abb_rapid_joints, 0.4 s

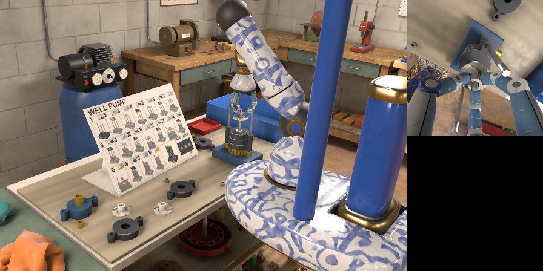R joints -18 39 -69 109 41 62 22, 417 -228 212, -1 0 -100, 2 -100 0, 20, tips 0 -18 146, 15 9 146, -16 9 147. Torso joints 578. Base. Camera -420 961 737, 60 -70 -40, -75 -66 4
MoveAbsJ [-18.4,39.0,-68.5,108.9,41.3,62.2,21.9], vmax, fine, tool0;
g_MoveTo 20.2;
Set_thumb [0.0,-18.4,146.3];
Set_index [15.3,8.9,146.3];
Set_middle [-16.0,8.8,146.8];
Set_torso [577.8];
Set_base [0.0,0.0,0.0];

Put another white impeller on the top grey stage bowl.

MoveAbsJ [-15.7,43.0,-64.3,111.4,46.8,57.2,18.0], vmax, fine, tool0;
g_MoveTo 5.1;
Set_thumb [0.0,-14.8,144.8];
Set_index [12.6,7.2,145.2];
Set_middle [-12.3,5.1,145.3];
Set_base [-0.1,0.2,0.0];
